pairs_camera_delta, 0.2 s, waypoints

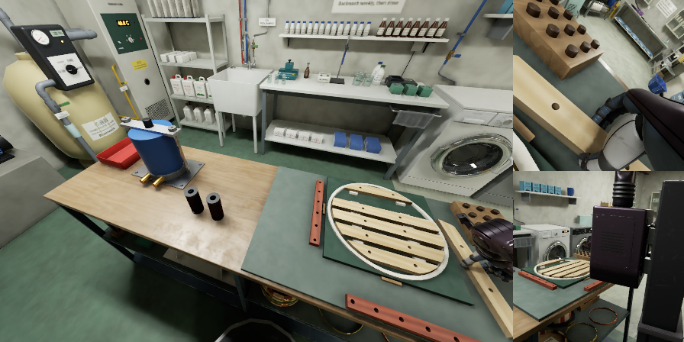R 648 281 503, 1 73 68, 98 14 -15, 38, tips 12 13 105, 20 63 105, 5 63 105, -8 34 55, -18 33 50. Base. Head 6 43. Camera 582, 0 -73 -68

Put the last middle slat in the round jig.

position x=+0 y=+0 z=+0 grip=-16 thumb thumb_x=+1 thumb_y=+16 thumb_z=-3 index index_x=-1 index_y=-4 index_z=-1 middle middle_x=+0 middle_y=-5 middle_z=-2 ring ring_x=+0 ring_y=+0 ring_z=-3 little little_x=+0 little_y=+0 little_z=-2 | base forward=+0 left=+0 turn_left=+0.0
